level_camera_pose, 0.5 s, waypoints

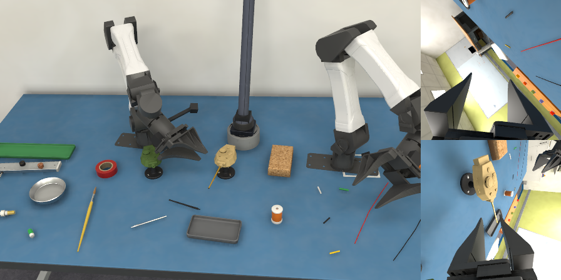R -73 806 991, 64 57 -52, 55 -81 -22, 34. L 322 782 788, -67 32 -67, 67 66 -35, 75. Camera 897, -4 61 79, 100 6 0
R482701498564557448555419478034 L581696447433532433567566465075

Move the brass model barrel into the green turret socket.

R492710490564557449555420479035
